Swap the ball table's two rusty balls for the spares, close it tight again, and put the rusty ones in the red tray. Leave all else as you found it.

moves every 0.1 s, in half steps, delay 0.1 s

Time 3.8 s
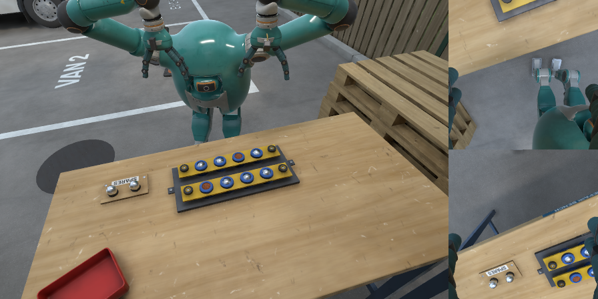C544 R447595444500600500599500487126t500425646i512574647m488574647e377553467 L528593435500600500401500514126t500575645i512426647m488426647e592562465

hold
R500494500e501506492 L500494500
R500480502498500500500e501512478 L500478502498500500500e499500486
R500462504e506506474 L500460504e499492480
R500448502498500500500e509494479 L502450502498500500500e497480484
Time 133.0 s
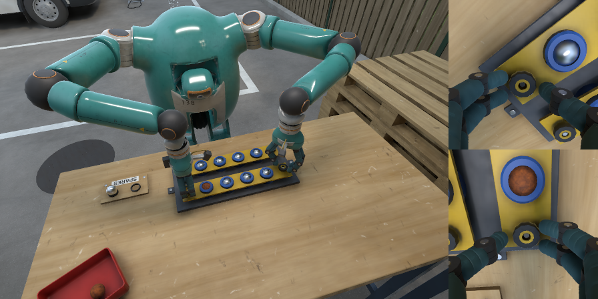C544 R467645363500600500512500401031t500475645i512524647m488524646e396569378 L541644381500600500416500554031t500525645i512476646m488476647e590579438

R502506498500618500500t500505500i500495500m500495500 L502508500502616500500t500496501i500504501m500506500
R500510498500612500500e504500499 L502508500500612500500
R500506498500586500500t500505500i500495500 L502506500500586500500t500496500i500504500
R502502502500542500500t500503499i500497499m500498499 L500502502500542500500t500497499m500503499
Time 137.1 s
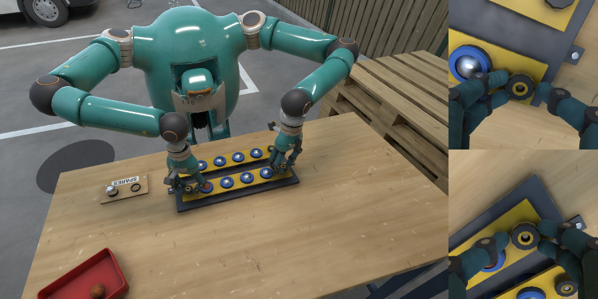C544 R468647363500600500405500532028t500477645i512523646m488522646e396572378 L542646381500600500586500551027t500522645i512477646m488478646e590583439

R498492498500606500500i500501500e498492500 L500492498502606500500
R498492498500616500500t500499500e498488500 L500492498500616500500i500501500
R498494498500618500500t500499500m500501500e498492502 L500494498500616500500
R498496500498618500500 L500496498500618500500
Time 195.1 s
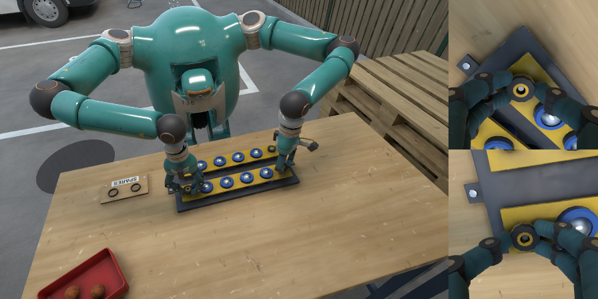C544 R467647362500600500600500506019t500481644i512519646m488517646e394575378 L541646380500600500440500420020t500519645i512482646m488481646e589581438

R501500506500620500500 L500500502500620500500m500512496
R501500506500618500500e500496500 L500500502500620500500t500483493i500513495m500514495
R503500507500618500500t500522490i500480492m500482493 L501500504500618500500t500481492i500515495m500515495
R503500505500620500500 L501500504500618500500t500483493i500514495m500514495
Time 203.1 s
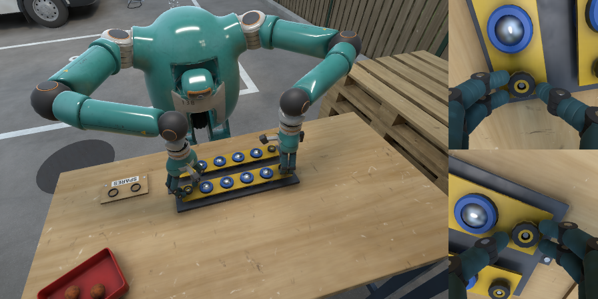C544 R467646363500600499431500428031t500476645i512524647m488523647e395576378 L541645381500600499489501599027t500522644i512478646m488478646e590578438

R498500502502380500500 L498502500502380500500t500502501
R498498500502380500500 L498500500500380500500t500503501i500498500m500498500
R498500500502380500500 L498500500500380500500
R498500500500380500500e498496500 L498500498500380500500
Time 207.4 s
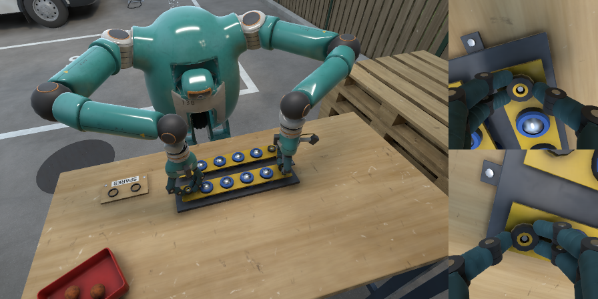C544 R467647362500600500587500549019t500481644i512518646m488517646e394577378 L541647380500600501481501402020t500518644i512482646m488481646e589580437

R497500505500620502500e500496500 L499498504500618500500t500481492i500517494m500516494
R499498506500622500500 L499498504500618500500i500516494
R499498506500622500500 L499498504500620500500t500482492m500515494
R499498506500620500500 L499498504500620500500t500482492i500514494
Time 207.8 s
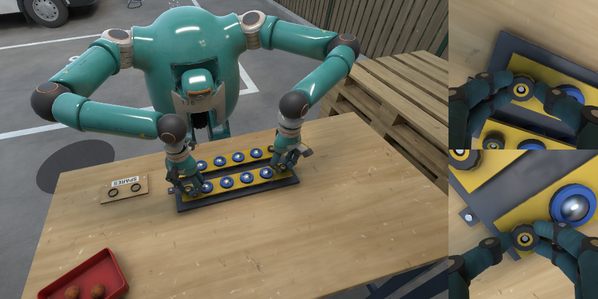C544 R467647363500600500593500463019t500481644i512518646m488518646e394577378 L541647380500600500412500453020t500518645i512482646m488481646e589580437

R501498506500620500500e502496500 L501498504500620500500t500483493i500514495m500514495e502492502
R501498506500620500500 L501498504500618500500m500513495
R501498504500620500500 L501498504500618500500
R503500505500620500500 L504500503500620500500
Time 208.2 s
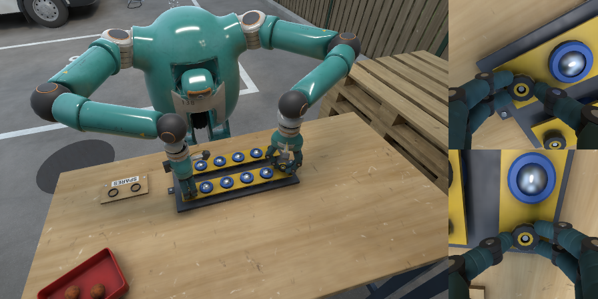C544 R467647363501600500529500404019t500482644i512519646m488518646e394577378 L540647380500600500408500539020t500519645i512482646m488481646e589579438

R504498503500620500500e504498499 L504498503502620500500
R502498502500620500500 L504498503502618500500
R502498502500620500500 L504500501500618500500
R502498500500620500500t500511496i500490497m500491497e502498498 L504498501500618500500t500491497i500507498m500506498
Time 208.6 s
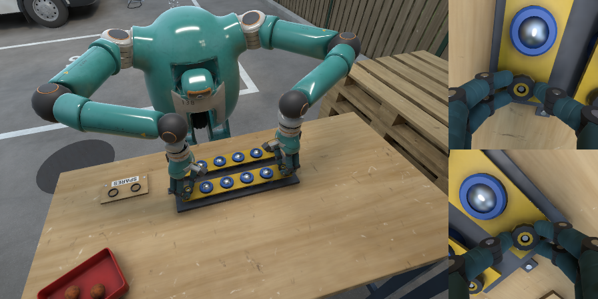C544 R467648363500600500444500417019t500482644i512519646m488518646e394577378 L541647381500600500472500596020t500518645i512482646m488481646e589579438

R502500500500620500500t500501500i500499500m500500501 L504498501500620500500t500499500i500500501m500500501e502492500
R502498500500594500500t500499500i500501500m500502500 L504500501500594500500t500502500i500499500m500499500
R500498500500546500500t500498500i500503500m500503500 L502500500500544500500t500503500i500498500m500498500
Rt500498499 L502500500500512500500t500503499i500498499m500497499
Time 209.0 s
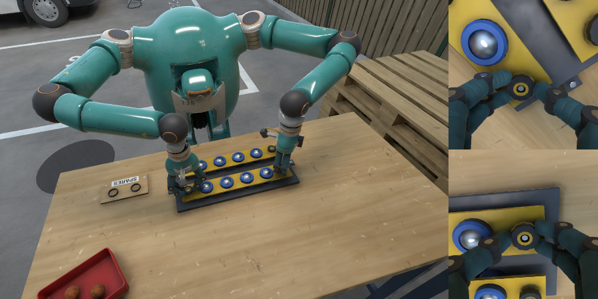C544 R467647363500600500401500484023t500480645i512520646m488519647e395577377 L541646381500600500551500586023t500520645i512480647m488480647e590578438

R500500502 Li500498499
Ri500501500 Lt500501500
R500498500500474500500 L498498500500472500500
R500494500500428500500 L498494500500426500500
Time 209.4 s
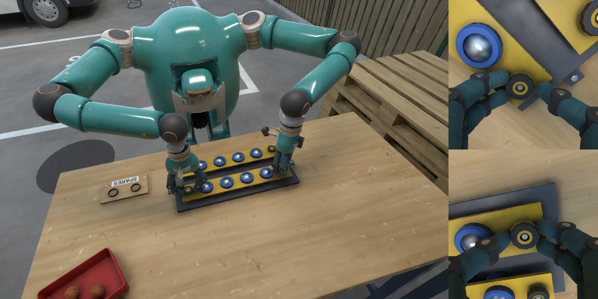C544 R467647363500600500401500489027t500478644i512522646m488521646e394578377 L542646381500600500555500583028t500523644i512477646m488477646e590578438

R500490500500394500500 L498492502500392500500t500501500
R500492502500382500500t500500501m500501500e500490502 L496492501500382500500i500499500
R500494502502382500500e500490502 L496496499500382500500t500502500
R498496500502382500500 L498498498500382500500t500502501
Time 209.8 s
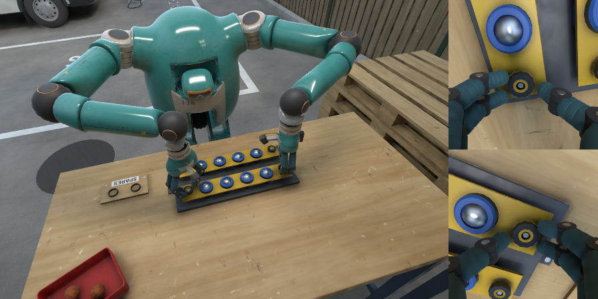C544 R467646363500600500430500429027t500478644i512523646m488521646e394577378 L541645381500600500489500599029t500523645i512477646m488477646e590578438

R498502502502382500500t500499500m500501500 L498502500500380500500
R498500500500382500500t500498500i500501500m500501500 L498500498500380500500e500496498
R498498500500382500500m500501500e498494500 L498498498500382500500
R498500500500382500500 L500498498498382500500
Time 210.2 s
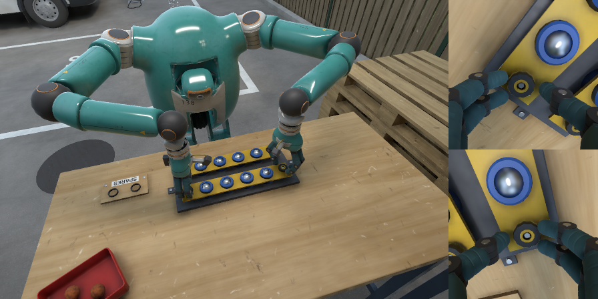C544 R467646364500600500510500401029t500477645i512523646m488523646e394577378 L541645381500600500416500554032t500525646i512476646m488477646e589578438

R498498498502382500500m500501500 L500498498498382500500
R498502498502382500500 L500502498500380500500
R498500498500382500500e500496500 L500500498500380500500
R498500498500380500500 L500500498500380500500
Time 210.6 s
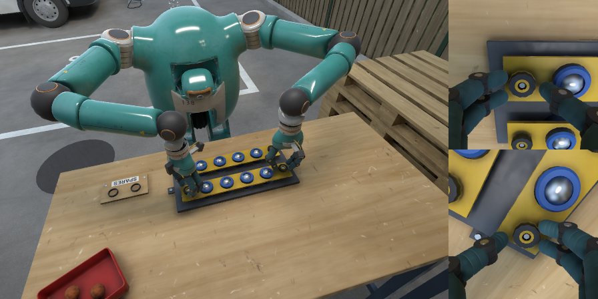C544 R467646363500600500583500445031t500476645i512524646m488523646e394577378 L541645380500600500405500469032t500525646i512476646m488477646e589578438

R500498498502382500500t500499500 L502500498500382500500
R500500498502382500500 L502500498500382500500
R500500498500382500500e502496500 L502498498500380500500m500499501e500496500
R500500498500382500500 L502500500500380500500
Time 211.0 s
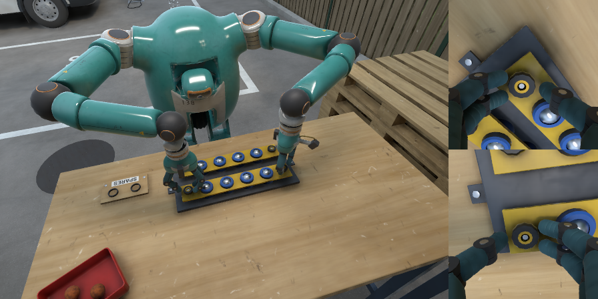C544 R467646363500600500596500529031t500475645i512524646m488524646e394577378 L541645380500600500464500407032t500525646i512476646m488477646e589579438

R502498498500382500500 L502500500500382500500
R502502498502382500500 L502500500500382500500
R502500498502382500500e504496499 L502498500500380500500
R502500500500380500500 L502500502500380500500
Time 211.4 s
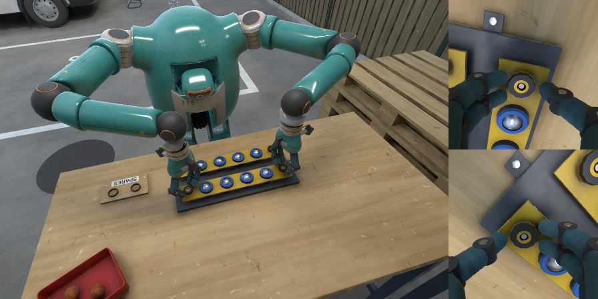C544 R467646362500600500538500592032t500475645i512524646m488524646e394577378 L541645380500600500549500413032t500525646i512476646m488476647e589579438

R502500500500380500500 L502502502500382500500
R502506502500382500500 L502506502500382500500e500498500
R502508500500398500500t500504500i500495500m500496500 L500508502500396500500t500495500i500504501m500506500
R502508500500426500500 L500506502500424500500
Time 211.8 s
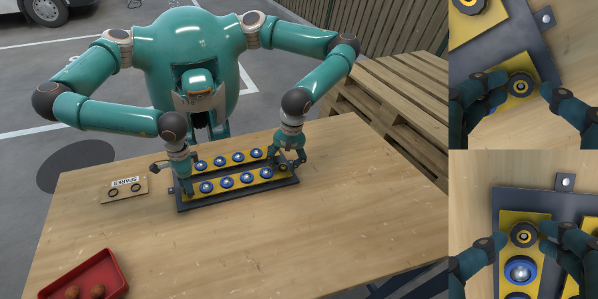C544 R467646362500600500453500588032t500475645i512524646m488524646e394577378 L542645380500600500599500484032t500525646i512476646m488476647e590580438

R502504500500456500500m500496500 L500504500500456500500t500495500i500505500m500506500
R500502500500482500500t500504500i500495500m500496500 L500502500500482500500t500495500i500506500m500501500
Rt500499500i500500499m500496500 Lt500490497i500508498m500509497
R500500500t500499500i500499499m500501500 Lt500477489i500518493m500520492
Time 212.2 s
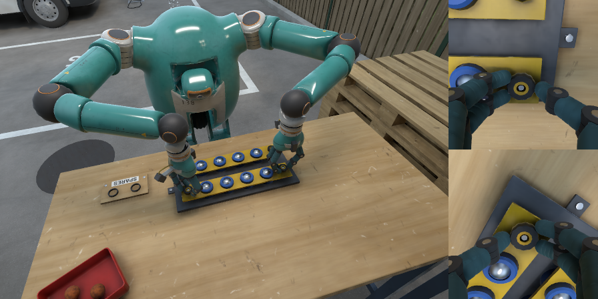C544 R467647363500600499424500565024t500478645i512520647m488520646e395578378 L541646381500600500598500522024t500521646i512480647m488479648e590580438

R500500500500500500500t500513495i500489496m500491497 Lt500468482i500525488m500528487
Rt500527488i500479492m500481492 Lt500472485i500523490m500524490
Rm500481492 Li500523490m500525490
Ri500480492 L500502500t500472486
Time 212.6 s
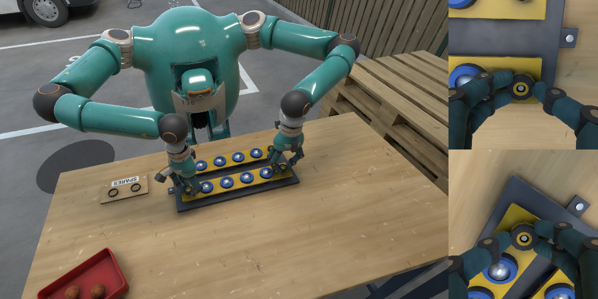C544 R467647362500600500424500564020t500480644i512518646m488517646e395578378 L542646380500600500598500521019t500518645i512482646m488481646e590580439

Ri500480492m500482493 Lt500472485i500524490
hold
hold
R500500500500548500500e502492500 L502502500500548498500
R500500500500598500500 L500502500500598498500
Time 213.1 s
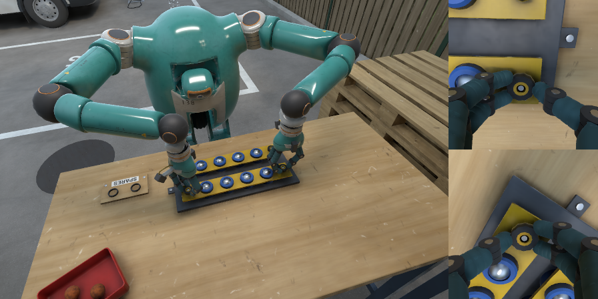C544 R467648362500600500426500568019t500481644i512518646m488517646e395578378 L542647380500600500599500517019t500518645i512482646m488482646e590580439

R498500500500616500500 L500502498500618500500
R498500500500618500500 L500502498502620500500t500473486i500523490m500524490
R498498502498620500500e498498500 L500502500500620500500
R498500502498620500500 L500502500500620500500
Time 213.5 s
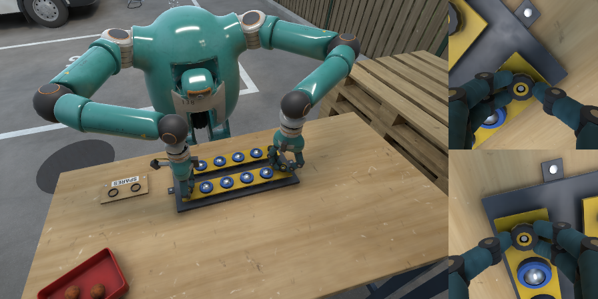C544 R467648362500600500503500600019t500481644i512518646m488517646e395578378 L541647380499600500577500436019t500518645i512482646m488482647e589580438

R496500501500618500500t500526487i500479491m500481492 L500502500500620498500
R495498503500618500500t500529485i500476490m500478491e498498500 L498502500500620498500
R497500504500618500500t500532483i500474488m500475489 L500502502500620500500
R497500504500618500500t500533481i500473487m500474488 L500502502500620500500e500492500
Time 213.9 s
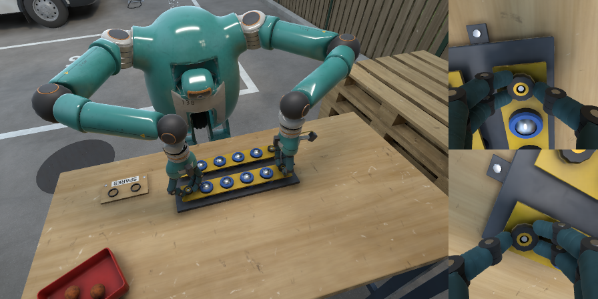C544 R467648362500600500579500561019t500481644i512517646m488517646e394578378 L541647380500600501498501400019t500518645i512482646m488482646e589580438

R497498505500620500500 L500502502500620500500
R497500505500620502500 L500502502500620500500
R499500506500618502500e500496500 L500502502500620500500
R499498506500618500500 L500502502500620500500
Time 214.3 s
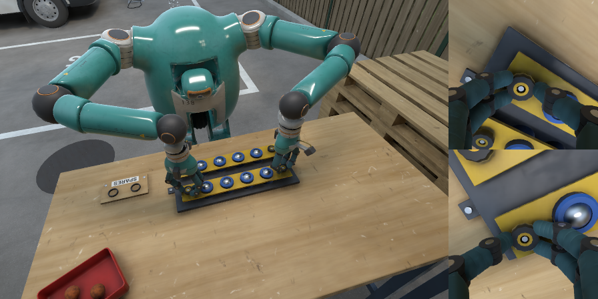C544 R467648363500600500597500477019t500482644i512518646m488517646e394578378 L540647380500600501421500439019t500518645i512482646m488482646e589579437

R501498506500618500500 L502502502500620500500
R501500506500618500500 L502502502500620502500
R501500506500618500500e502498498 L502502502500620502500
R501500504500620500500 L502502502500620500500
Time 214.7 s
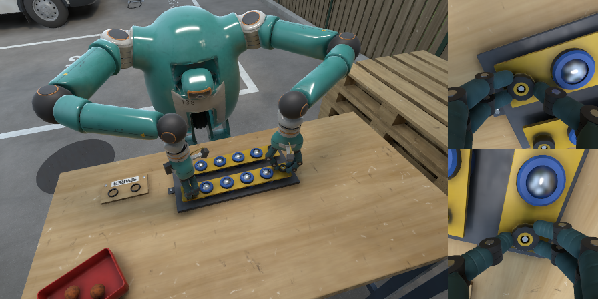C544 R467648363501600500544499410019t500482644i512518646m488517646e394579378 L540647381500600501403500524019t500518645i512482646m488482646e589579437

R503498505502620500500 L502502502500620500500e502492502
R503498505502616500500 L502502502500618500500
R502500502500600500500 L502502502500602502500
R502500502500578500500 L502502500500580502500
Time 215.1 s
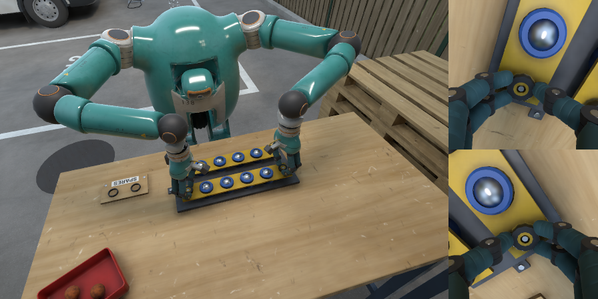C544 R467648363500600500460500408019t500482644i512518646m488517646e394579378 L541647381501600500456500590019t500518645i512482646m488482646e589578438

R502498502500544500500 L502502500500544500500
R502498502500516500500t500531483i500472487 L502502500500516500500
hold
hold
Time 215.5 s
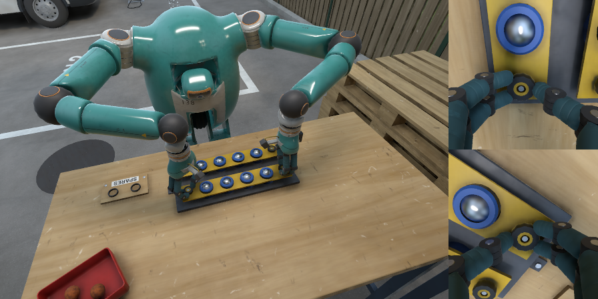C544 R467648363500600499437500423019t500482644i512518646m488517646e394579378 L541647381500600500483500598019t500518645i512482646m488482646e589578438

L502502500502524500500
L502502500502550500500
L502502500500562500500
L502502500500558500500
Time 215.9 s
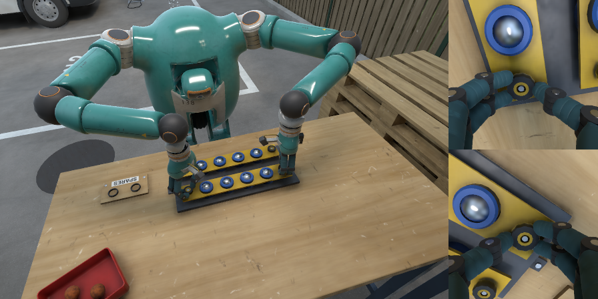C544 R467648363500600499437499423019t500482644i512518646m488517646e394579378 L541647381500600500506500600019t500518645i512482646m488482646e589578438

L502502500500536500500
L500502502500514500500
hold
hold
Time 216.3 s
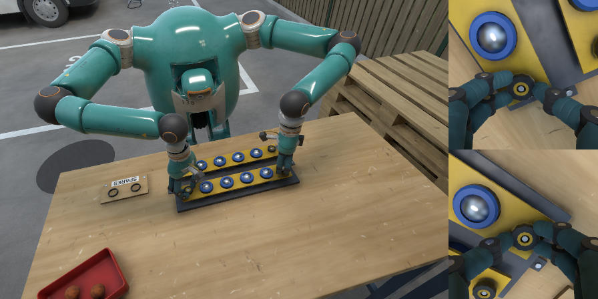C544 R467648363500600499437499422019t500482644i512518646m488517646e394579378 L541647381500600500528500596019t500518645i512482646m488482646e590578438

Rt500517493i500485495m500486495 L500500500t500486494i500512496m500512496
R502496502t500499500i500499500m500499500 L500498500t500501500i500501500m500501500
Rt500499500i500501500m500501500 Lt500501500i500499500m500499500
Rt500497500i500502500m500502500 L500498502t500502500i500498500m500497500
R499488504t500497500i500503500m500503500 L500490502t500503500i500497500m500496500
R500476502t500500499i500499499m500499499 L500476502t500499500i500501500m500500499
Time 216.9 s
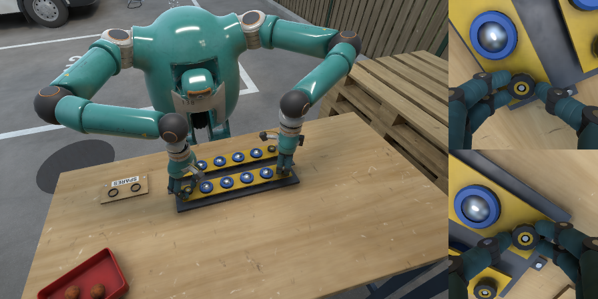C544 R467647363500600500437500423024t500479644i512520646m488520647e394579378 L541647381500600500528500596024t500521645i512479647m488480647e590578438

R500452502t500492500i500508499m500508499e498468500 L500452502t500508500i500493500m500492500
R497434504t500483501i500517500m500517500e496458501 L501434504t500516500i500484500m500484500
R486434518t500481502i500519501m500519501 L504434521t500520500i500481500m500481500
R471446539 L507446546t500514500
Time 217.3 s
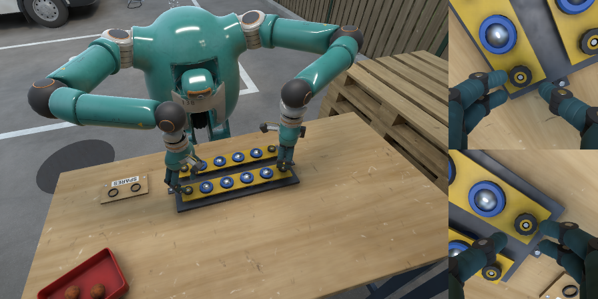C544 R467638364500600499437500423038t500472644i512527646m488527646e393573378 L541637382500600500528500596038t500528645i512473647m488473647e590574439

R452456565m500507500 L512456580
R437458585 L513458605e537458579
R432460592 L515460615
R434464590 L513462611
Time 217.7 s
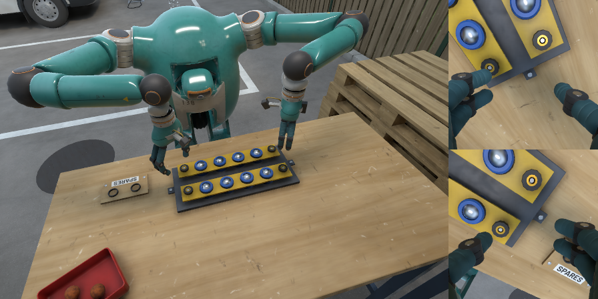C544 R458627377500600499437500423064t500459646i512540647m488540647e382567381 L544626397500600499528501596065t500541645i512460647m488460646e597566452

R448470571 L511472586
R465482548e467478522 L506482559
R483492523 L504492528
hold
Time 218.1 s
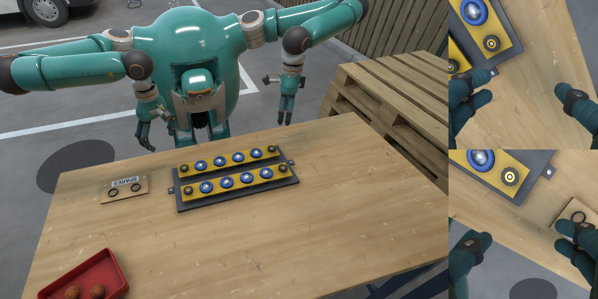C544 R446621392500600499437500423065t500459646i512540647m488541647e371561387 L546620416500600499528501596065t500542645i512459647m488460646e601559468

L500502500
hold
hold
hold
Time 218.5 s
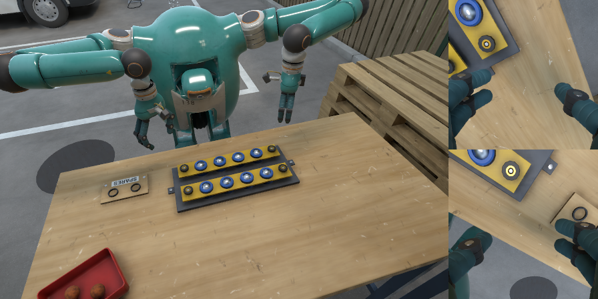C544 R446620393500600500437500423065t500459646i512540647m488541647e371561388 L546620417500600500528500596065t500542645i512459647m488460646e601559469

hold
hold
hold
hold
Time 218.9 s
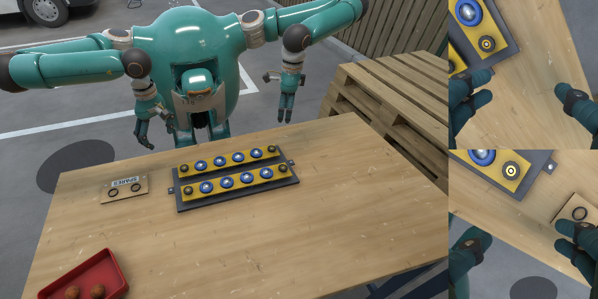C544 R446620393500600500437500423065t500459646i512540647m488541647e371561388 L546620417500600500528500596065t500542645i512459647m488460646e601559469

hold
hold
hold
hold
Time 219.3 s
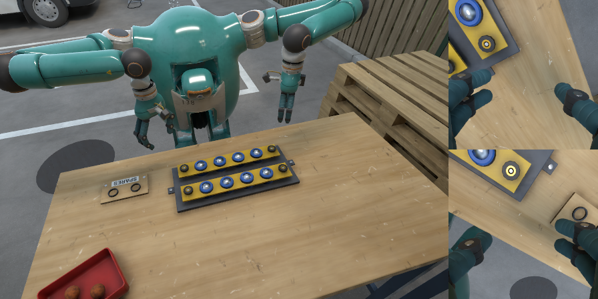C544 R446620393500600500437500423065t500459646i512540647m488541647e371561388 L546620417500600500528500596065t500542645i512459647m488460646e601559469

done
